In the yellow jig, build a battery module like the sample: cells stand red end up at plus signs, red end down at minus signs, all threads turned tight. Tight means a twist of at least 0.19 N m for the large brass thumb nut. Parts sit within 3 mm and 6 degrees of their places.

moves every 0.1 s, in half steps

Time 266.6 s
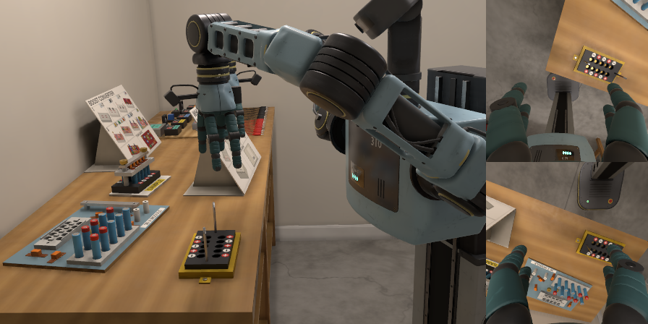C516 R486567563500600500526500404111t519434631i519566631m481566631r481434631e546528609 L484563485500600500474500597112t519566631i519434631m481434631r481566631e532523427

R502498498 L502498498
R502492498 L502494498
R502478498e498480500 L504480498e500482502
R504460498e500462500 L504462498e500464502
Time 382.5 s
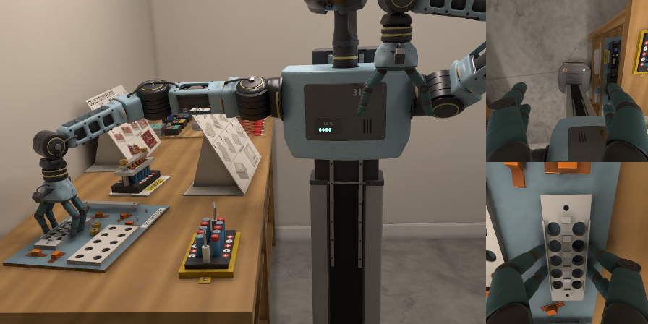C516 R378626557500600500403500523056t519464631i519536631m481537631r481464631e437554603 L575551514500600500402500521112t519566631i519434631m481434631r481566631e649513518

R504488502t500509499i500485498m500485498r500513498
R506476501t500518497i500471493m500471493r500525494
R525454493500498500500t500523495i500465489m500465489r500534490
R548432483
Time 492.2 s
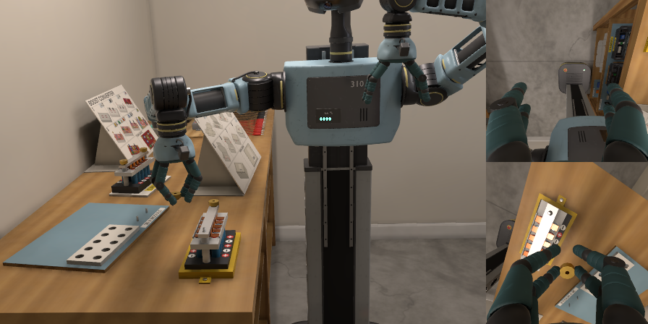C516 R461593511500600501411500454016t519484631i519516631m481518632r481483631e447558585 L586551550500600500400500510112t519566631i519434631m481434631r481566631e659513563

R607540417498398500500m500492497r500508497
R592546427498414500500
R572546443498432500500
R546532465498456500500
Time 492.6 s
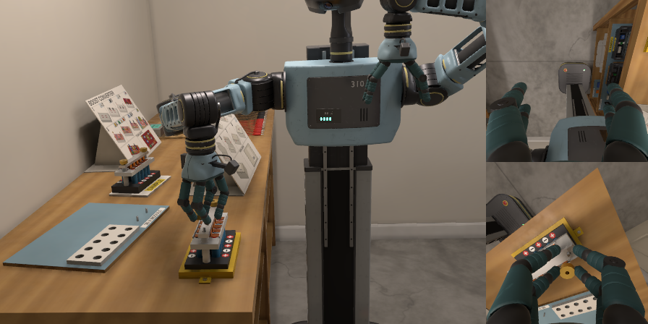C516 R476600499500600501442500419016t519484631i519516631m481518631r481483631e455560573 L586551550500600500400500510112t519566631i519434631m481434631r481566631e659513563

R524518484
Rm500491497r500509497
hold
R502500502
hold
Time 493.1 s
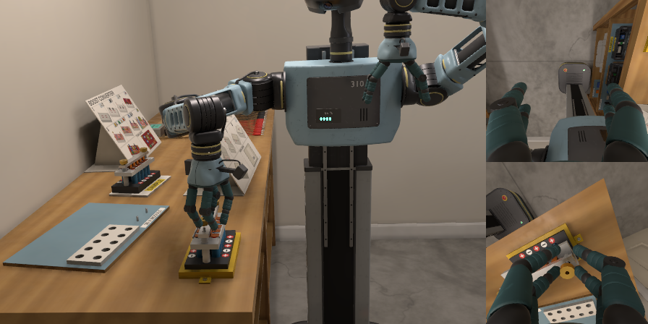C516 R477601498500600500447500415016t519484631i519516631m481518631r481483631e457561571 L586551550500600500400500510112t519566631i519434631m481434631r481566631e659513563

R502500500m500490497
R502504500
R502508500r500510497
R502512502
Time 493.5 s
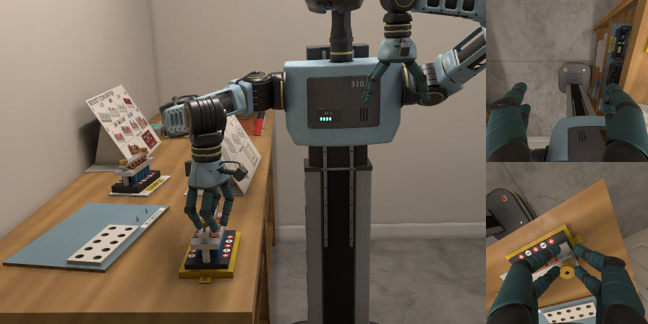C516 R478602498500600500447500415016t519484631i519516631m481518631r481483631e457561571 L586551550500600500400500510112t519566631i519434631m481434631r481566631e659513563

R500512500500514500500
R498508498500536500500m500489497
R493504493500572500500
R487500491500608500500
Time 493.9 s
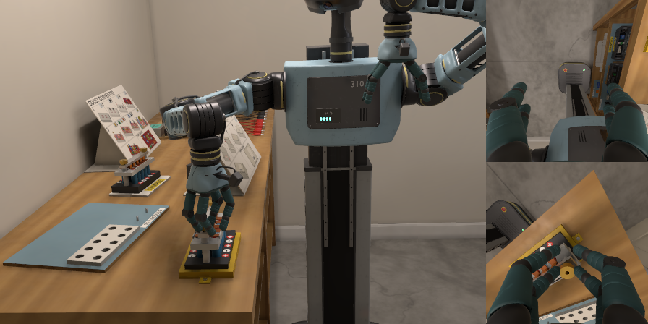C516 R477604497500600500429500430016t519484631i519516631m481517632r481483631e458562570 L586551550500600500400500510112t519566631i519434631m481434631r481566631e659513563

R481498490500636500500m500489496
R479498494500652500500r500511497
R476498497498658500500
R476498503498660500500
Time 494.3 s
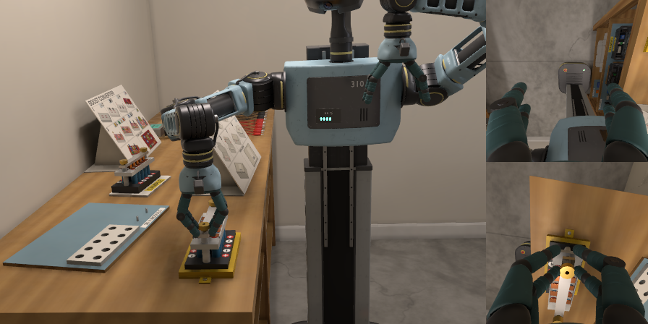C516 R473604496500600500400500504016t519484631i519516631m481518631r481483632e458562570 L586551550500600500400500510112t519566631i519434631m481434631r481566631e659513563

R477498510500660502500r500511496
R478498514500660500500m500488496
R482498518500660500500
R488498523500660500500m500488496
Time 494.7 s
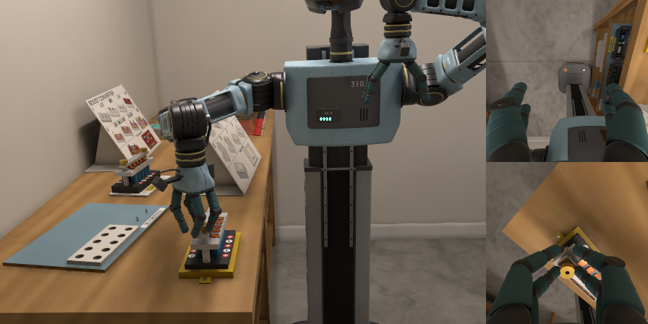C516 R469604497500600499439501579016t519484631i519516631m481518632r481483631e457563572 L586551550500600500400500510112t519566631i519434631m481434631r481566631e659513563

R491498527500660500500m500488495r500511496e484502518
R497498528502660500500
R503498528502660500500m500487495
R509498527502660500500
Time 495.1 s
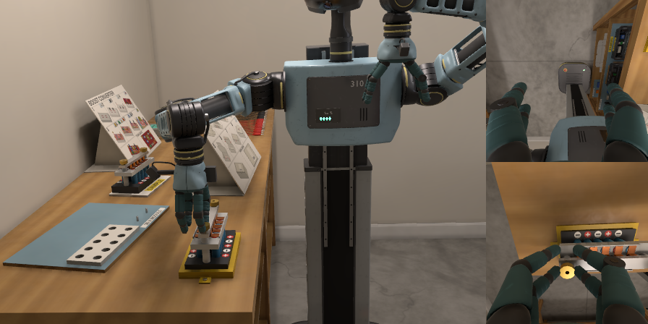C516 R469604501500600500522500598016t519484631i519516631m481517631r481483631e454564575 L586551550500600500400500510112t519566631i519434631m481434631r481566631e659513563

R513498526500660500500m500487495r500512495
R520498522500660500500
R524498519500660500500
R527498513500660498500
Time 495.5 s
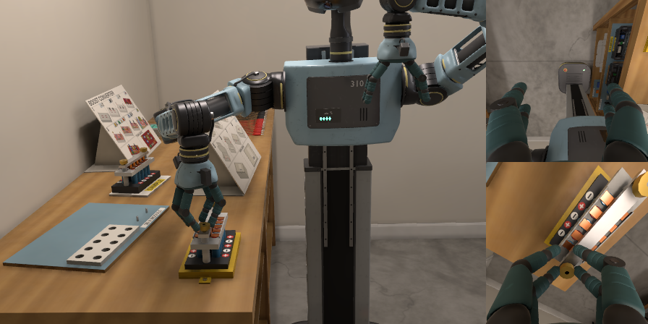C516 R471604505499600500589501545016t519484631i519516631m481517631r481483631e453565577 L586551550500600500400500510112t519566631i519434631m481434631r481566631e659513563

R527498507500660498500m500487495
R528498501500660498500
R528498497500660500500
R527498491500660500500r500513495
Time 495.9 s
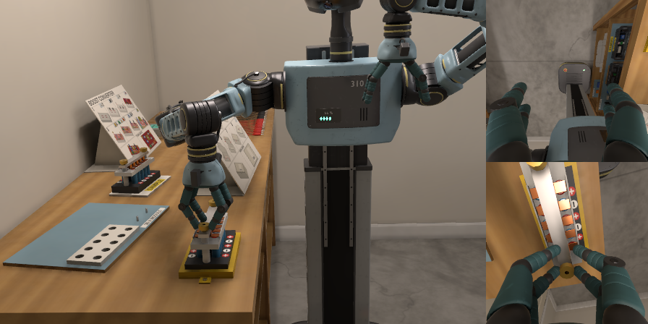C516 R475604505500600500592500460016t519484631i519516631m481517631r481482631e454567577 L586551550500600500400500510112t519566631i519434631m481434631r481566631e659513563

R521498490500634500500m500487495
R515498494500588500500
Rm500487495
R504498500r500514495
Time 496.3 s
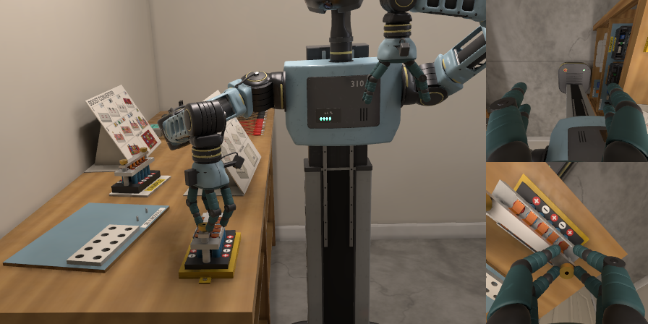C516 R477604503500600500563501422016t519484631i519516631m481517631r481482631e456568574 L586551550500600500400500510112t519566631i519434631m481434631r481566631e659513563

hold
hold
R502496502t500494500i500506500m500493496r500508496
R502496502498494500500t500492500i500508500m500495497r500506496
R496496504498464500500m500497497r500505496
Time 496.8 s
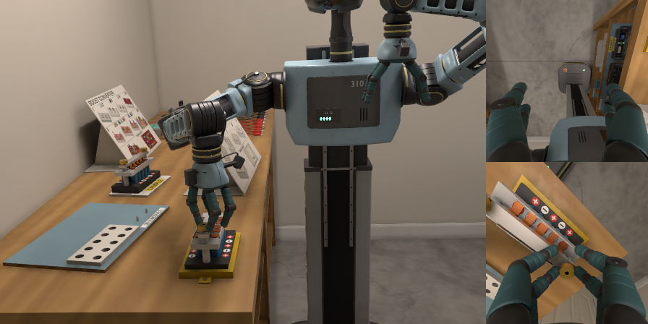C516 R477604503500600500562500422025t519479631i519520631m481517630r481482631e456568574 L586551550500600500400500510112t519566631i519434631m481434631r481566631e659513563

R491494505500428500500m500498498r500504497
R485494506500388500500m500499498r500503498
R481496504500362500500m500500499r500502499
R480498498500346500500m500501500r500502499
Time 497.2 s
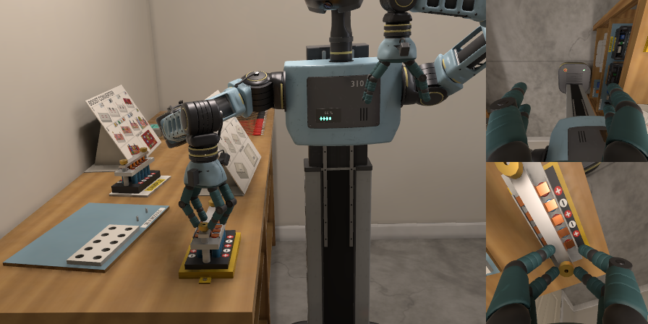C516 R475604504500600500592500461032t519476631i519524631m481518629r481480629e454567576 L586551550500600500400500510112t519566631i519434631m481434631r481566631e659513563

R483498492500340500500m500502501r500501500
R487498491500338502500m500503501
R491498489500336502500m500505502r500499501
R497498490500336500500r500496502
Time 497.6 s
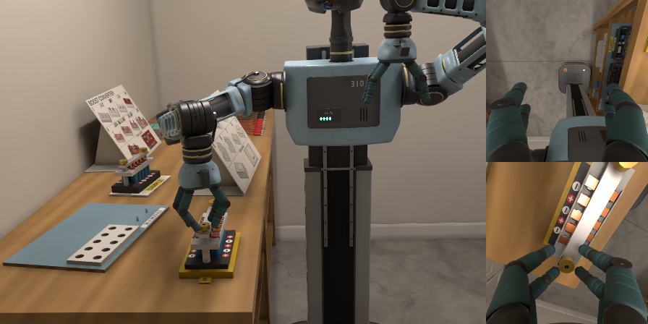C516 R472604502500600500589500547032t519476631i519524631m481520630r481481629e454565575 L586551550500600500400500510112t519566631i519434631m481434631r481566631e659513563

R501498490500336500500m500504501r500495501
R505500492500336500500r500496501
R507498495498336500500
R508498499498336500500
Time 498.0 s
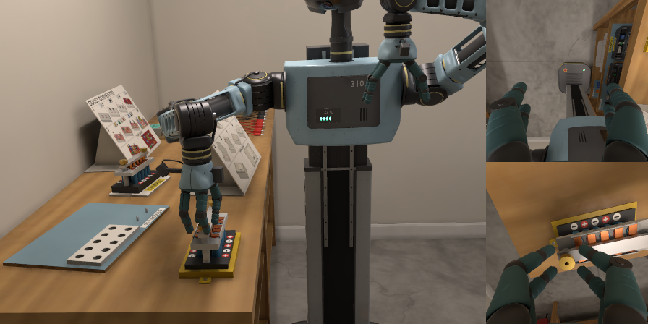C516 R473604501500600501518499598032t519476631i519524631m481524631r481477631e455564574 L586551550500600500400500510112t519566631i519434631m481434631r481566631e659513563

R510498501498338500500
R510498505498338500500
R507498509500338500500
R503498510500336500500
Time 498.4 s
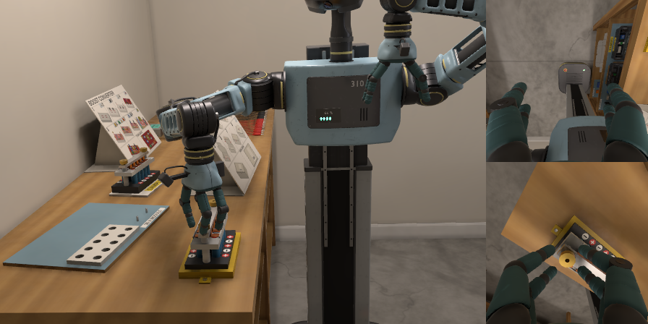C516 R474604501500600500435500576032t519476631i519524631m481524631r481476631e455563574 L586551550500600500400500510112t519566631i519434631m481434631r481566631e659513563

R499498512500336500500
R495498512500336500500
R493498511500336500500
R489498509498336500500
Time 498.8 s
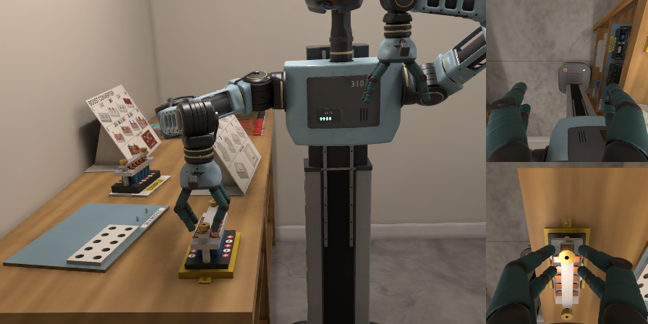C516 R473604502500600500400500496032t519476631i519524631m481524631r481476631e454562575 L586551550500600500400500510112t519566631i519434631m481434631r481566631e659513563

R485498504498336500500
R484498498500338500500
R483498494500338500500
R485500488500338500500
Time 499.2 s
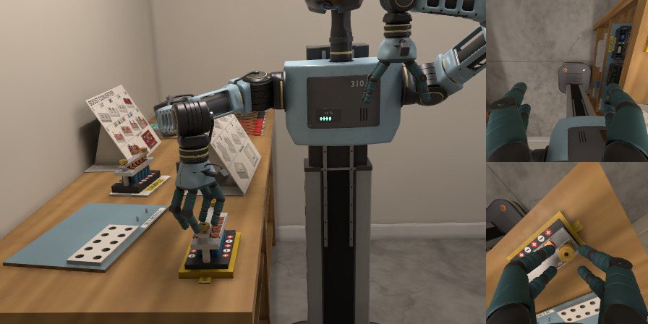C516 R471604502500600500440500420032t519476631i519524631m481524631r481476631e453561576 L586551550500600500400500510112t519566631i519434631m481434631r481566631e659513563

R488500485500344500500
R491498489500386502500
R497498494500434502500
hold
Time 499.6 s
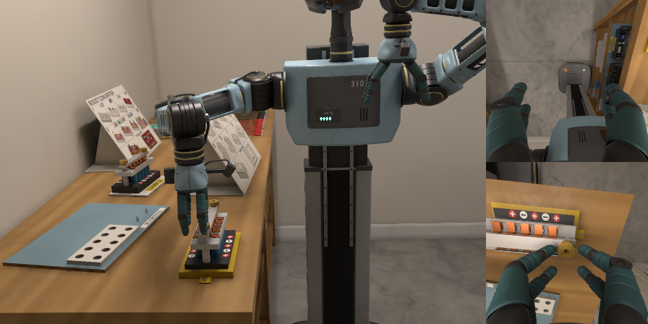C516 R469604500500600500505500400032t519476631i519524631m481524631r481476631e454560575 L586551550500600500400500510112t519566631i519434631m481434631r481566631e659513563

hold
hold
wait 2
Rt500505500i500496500m500495500r500505500
R502500502
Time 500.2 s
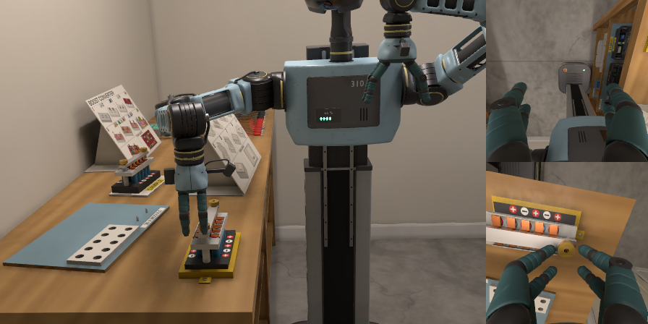C516 R469604500500600500509500400030t519477631i519524631m481524631r481477631e454560574 L586551550500600500400500510112t519566631i519434631m481434631r481566631e659513563

Rt500505500i500496500r500505500
R502500504500506500500t500504500i500496500m500496500r500504500
R501500508500536500500t500501500i500496500m500497500
R503498514500572500500t500504499i500496499m500495499r500505499
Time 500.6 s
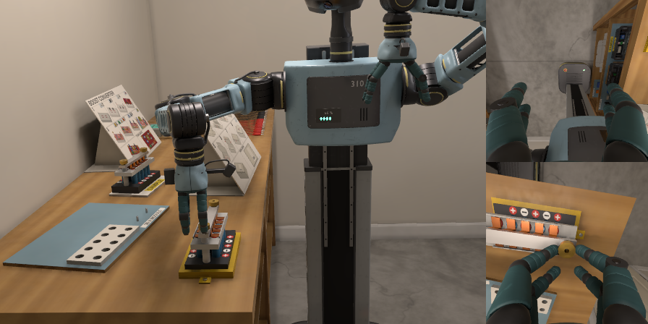C516 R469604500500600500504500400021t519481631i519519631m481518631r481482631e454560575 L586551550500600500400500510112t519566631i519434631m481434631r481566631e659513563

R506498519500612500500t500509496i500488495m500488495r500512495
R510498523500638500500t500515494i500481492m500481492r500519491
R516498522498654500500m500485493
R520498520498660500500t500514495i500481493m500490496r500510496
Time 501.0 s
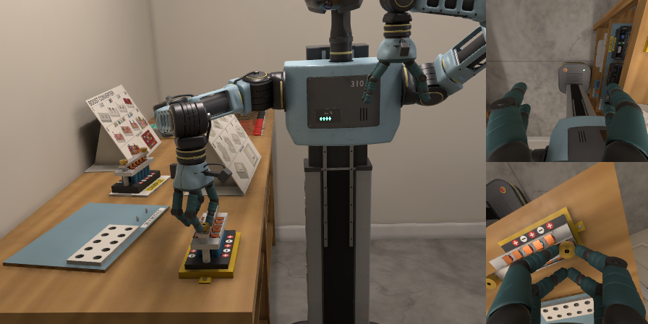C516 R470604503500600500441500419018t518483630i519517630m481506626r481494626e452561577 L586551550500600500400500510112t519566631i519434631m481434631r481566631e659513563

R522498516500664500500t500513495i500482493m500494497r500507497
R525498511500664500500t500512496i500483494m500495498r500506498
R528498505500664500500t500510497i500485495m500496499r500504499
R528498499500664500500t500509497i500486495m500497499r500503499
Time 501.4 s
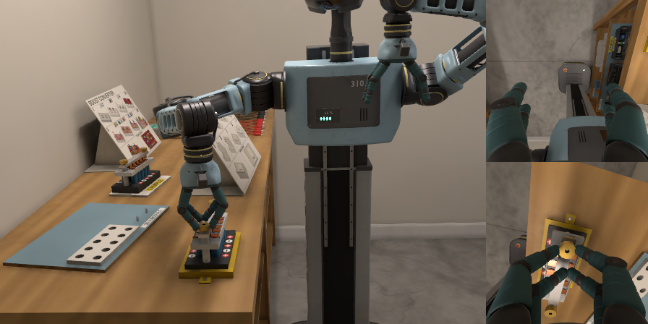C516 R473604505500600500400500495018t518483631i519518630m481507627r481494627e452563577 L586551550500600500400500510112t519566631i519434631m481434631r481566631e659513563

R527498495498664500500i500488496m500499500r500501500
R523498490498664500500t500507498i500490496m500501500r500499500e512498483
R520498484500664500500t500506499i500491498m500502501r500498501e516502482
R516498482500664498500t500505499i500492498m500502501r500497501e518504478
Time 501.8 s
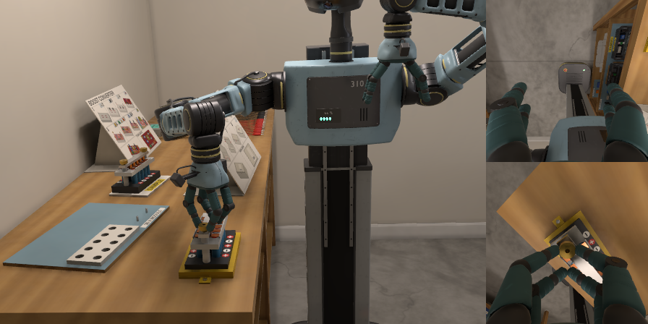C516 R477604503500600500434500575019t518483631i519518631m481508628r481493628e454563575 L586551550500600500400500510112t519566631i519434631m481434631r481566631e659513563

R510498479500664498500i500493498m500503501e521506476
R506498479500664500500t500503499i500494498m500504501r500496501
R500498478500664500500t500502499i500496498m500505501r500496501
R494498477500664502500i500497499m500504502r500496502
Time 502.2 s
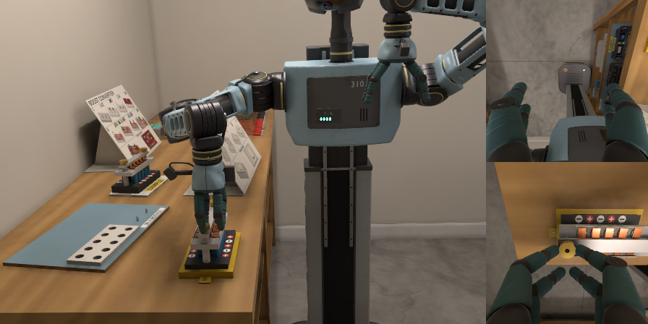C516 R478604500500600500518500598020t518482631i519519631m481512629r481489629e457564572 L586551550500600500400500510112t519566631i519434631m481434631r481566631e659513563

R490500481500664502500t501504499i500494499m500501501r500499501
R486498482500662502500t501507498i499490497m500495499r500504499
R481498488498662500500t500509497i499487495m500492497r500508497
R479498494498662500500t500508497i499489496m500494497r500506497
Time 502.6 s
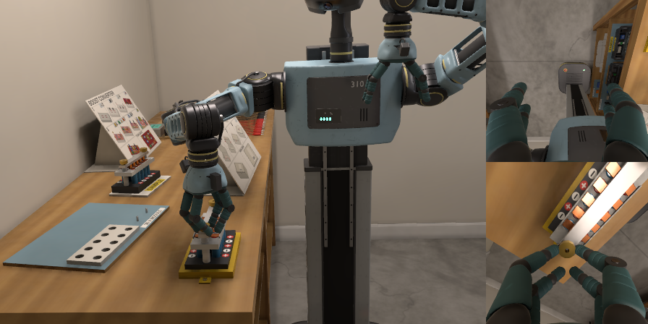C516 R475604496500600500588500548019t519483631i519518631m481510629r481491629e459565570 L586551550500600500400500510112t519566631i519434631m481434631r481566631e659513563

R476498499500664500500t500507498i499491497m500499499r500502499
R477498504500664500500t500505499i499493498m500503501r500497501
R479500510500664500500i499494499m500504502r500496502
R480498514500656500500t500505499i499495499r500496502
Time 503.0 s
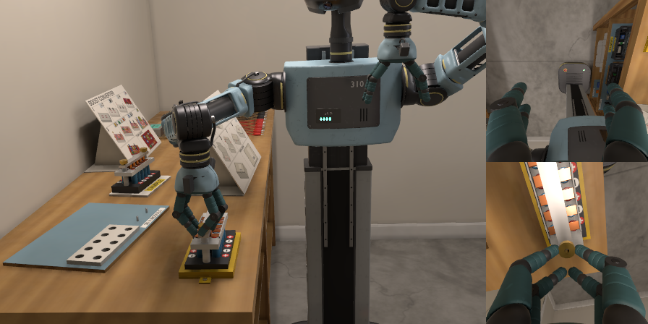C516 R471604496500600500592500461019t519482631i519518631m481510628r481491628e459566570 L586551550500600500400500510112t519566631i519434631m481434631r481566631e659513563

R487498513500614500500t500504499i499496499m500503502r500497502
R493498507500566500500m500503501r500497501
Rt500503499i499497499m500503501r500497501
hold
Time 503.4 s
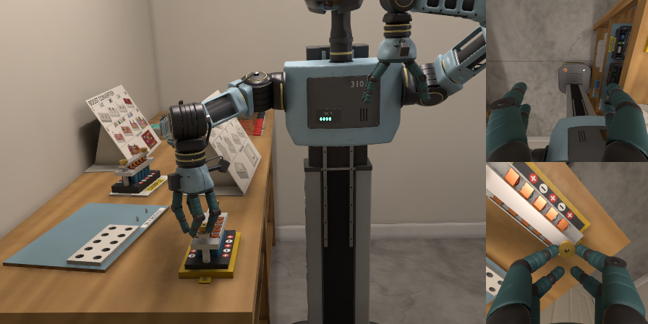C516 R470604498500600500562500422020t518482632i519518631m481513630r481488630e458567571 L586551550500600500400500510112t519566631i519434631m481434631r481566631e659513563

Ri500498499m500502500r500498500
Rm500502500r500498500
Rt500502500i500499500m500501500r500499500
Rt500500501i500499500m500499500r500501500
R504498500500486500500t500498500i500502500m500501500r500499500
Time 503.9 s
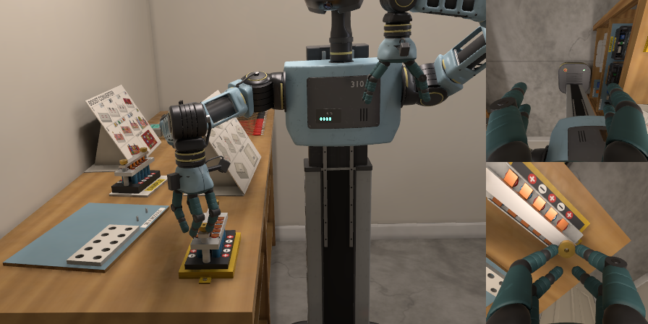C516 R470604497500600500562500421022t518481632i519519631m481515630r481486630e458567571 L586551550500600500400500510112t519566631i519434631m481434631r481566631e659513563

R506498499500462500500t500496499i500504500m500504500r500496500
R511498495500426500500t500494499i500507500m500508500r500491500
R517498492500390500500i500504500m500507501r500492501
R523498494500362500500t500498500m500505501r500494501
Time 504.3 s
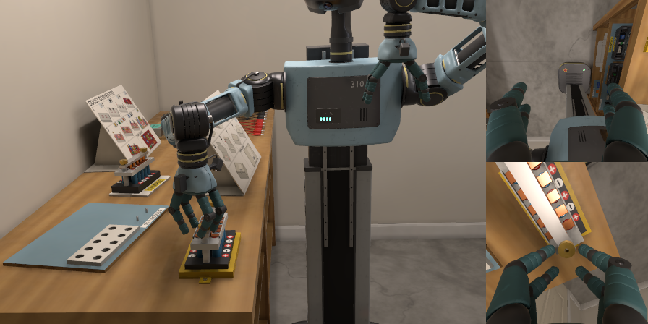C516 R471604496500600500588500453033t518475631i519524631m481521631r481479631e459566570 L586551550500600500400500510112t519566631i519434631m481434631r481566631e659513563

R526498497500346500500
R528498501498340500500m500502500r500498500
R525498507498338500500
R523498512500336500500
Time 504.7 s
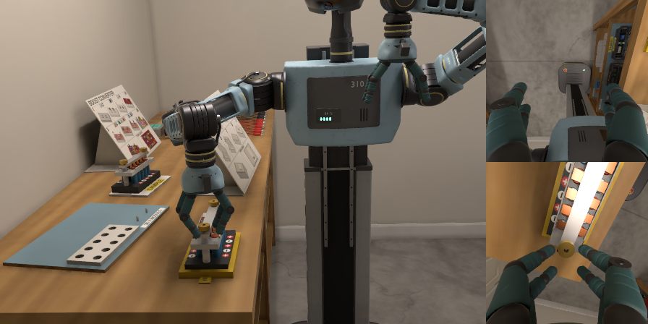C516 R475604496500600500593500538032t518475631i519524631m481524631r481476631e459565570 L586551550500600500400500510112t519566631i519434631m481434631r481566631e659513563

R522498516500336502500
R518498520500336502500
R514498524500338500500
R507498527500338500500
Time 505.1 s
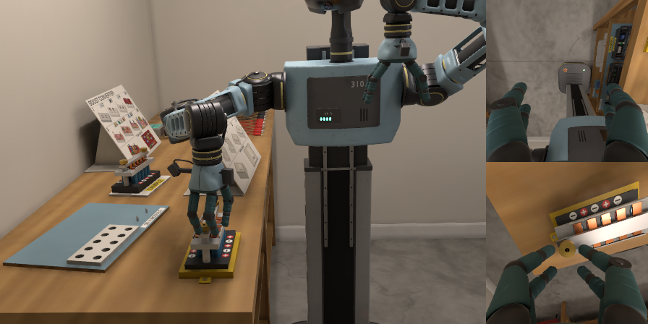C516 R478604499500600500528500596032t518475631i519524631m481524631r481476631e457564571 L586551550500600500400500510112t519566631i519434631m481434631r481566631e659513563

R503498528500338500500
R497498528500336500500
R493498527500336500500
R486500523500336500500
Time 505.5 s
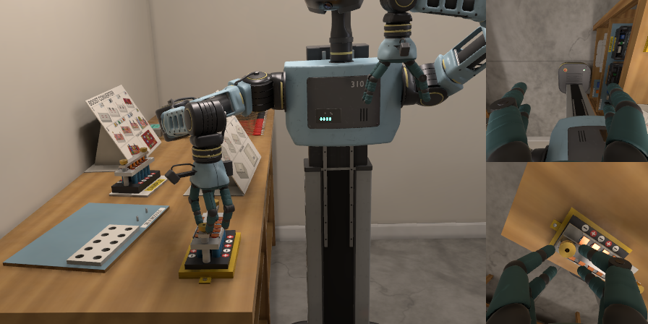C516 R477604503500600500443500582032t518475631i519524631m481524631r481476631e454563575 L586551550500600500400500510112t519566631i519434631m481434631r481566631e659513563

R482500520500336500500
R478500514500338500500
R477498510500338500500
R476498503500338500500
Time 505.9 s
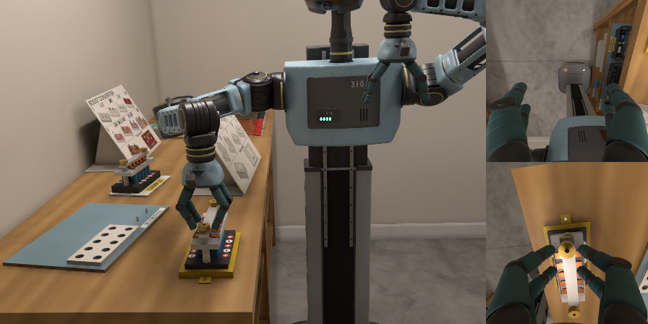C516 R474604505500600500400500507032t518475631i519524631m481524631r481476631e452562577 L586551550500600500400500510112t519566631i519434631m481434631r481566631e659513563

R476498497500336500500
R479498492500336502500
R481498488500336502500
R486498484500336502500
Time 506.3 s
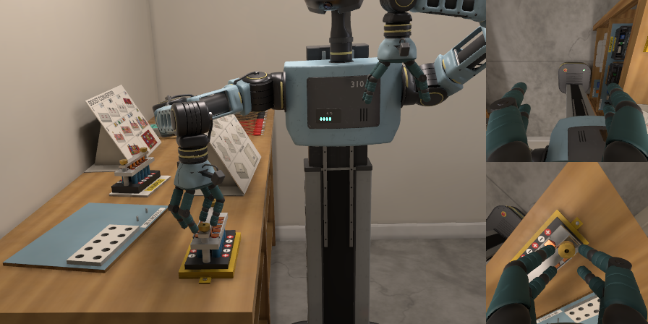C516 R470604503500600500433500426032t518475631i519524631m481524631r481476631e452561577 L586551550500600500400500510112t519566631i519434631m481434631r481566631e659513563

R490498481500336500500
R494498481500364500500
R497498488500412500500
R500498496500456500500
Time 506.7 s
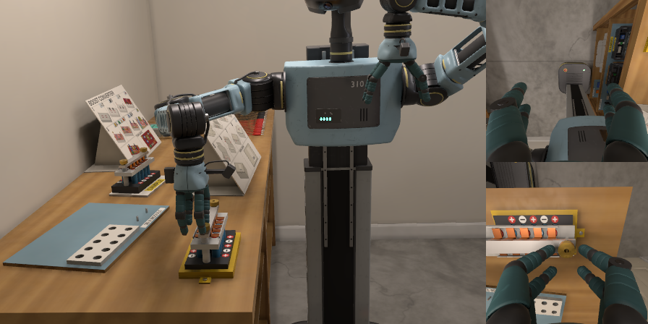C516 R469604501500600500495500400032t518475631i519524631m481524631r481476631e453561575 L586551550500600500400500510112t519566631i519434631m481434631r481566631e659513563

hold
R502498502
hold
hold
R502500502t500506500i500495500m500495500r500505500
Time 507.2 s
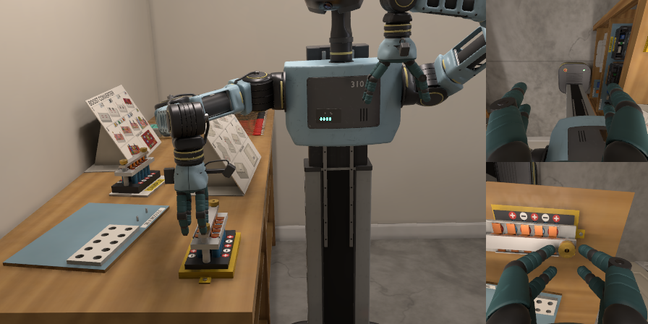C516 R469604500500600500499500400032t518476631i519524631m481524631r481476631e454561575 L586551550500600500400500510112t519566631i519434631m481434631r481566631e659513563

hold
Rt500506500i500495500
R502500502500506500500t500502500i500498500
R501500508500536500500t500505498i500493498m500494498r500506498
